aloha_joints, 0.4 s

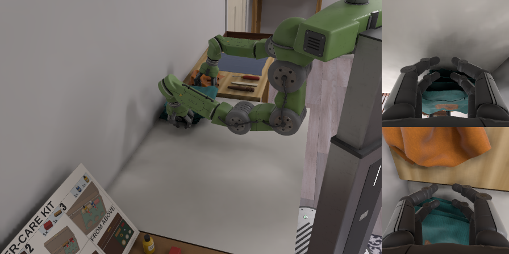R joints -21 74 -9 20 163 81 -42, 734 75 48, 24 19 -95, -74 -59 -31, 26, tips 18 -21 147, 18 21 146, -18 21 147, -18 -21 146. L joints 27 -4 64 49 70 -131 -114, 543 326 40, 22 -30 -93, 78 62 -2, 22, tips 18 19 147, 18 -19 147, -18 -19 147, -18 19 146. Torso joints 624. Base. Camera -579 984 916, 70 -43 -57, -56 -83 -5
[0.466, -0.066, 1.119, 0.848, 1.222, -2.284, -1.992, 0.17, 0.018, 0.019, 0.147, 0.018, -0.019, 0.147, -0.018, -0.019, 0.147, -0.018, 0.019, 0.146, -0.362, 1.299, -0.158, 0.356, 2.838, 1.415, -0.738, 0.21, 0.018, -0.021, 0.147, 0.018, 0.021, 0.146, -0.018, 0.021, 0.147, -0.018, -0.021, 0.146, 0.624, 0.000, 0.000, 0.000]

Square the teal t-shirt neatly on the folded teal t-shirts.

[0.480, -0.080, 1.134, 0.851, 1.235, -2.300, -1.992, 0.18, 0.018, 0.019, 0.146, 0.018, -0.019, 0.147, -0.018, -0.020, 0.147, -0.018, 0.019, 0.147, -0.354, 1.243, -0.111, 0.401, 2.822, 1.460, -0.758, 0.21, 0.018, -0.021, 0.147, 0.018, 0.021, 0.147, -0.018, 0.020, 0.147, -0.018, -0.021, 0.146, 0.624, 0.000, 0.000, 0.000]
